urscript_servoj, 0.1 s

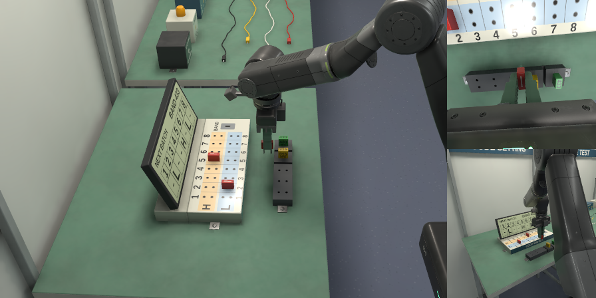R joints 25 42 74 0 65 -23, 533 -297 94, 0 0 -100, -5 -100 0, 11. Torso joints 385. Base. Camera 544 747 947, 7 -77 -64, -100 -4 -7
servoj([0.4448, 0.7336, 1.2833, 0.0008, 1.1260, -0.3942])
rq_move(230)
set_torso([0.385])
set_base([0.000, 0.000, 0.0000])

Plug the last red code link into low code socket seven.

servoj([0.4594, 0.8288, 1.1037, 0.0003, 1.2074, -0.4088])
rq_move(255)
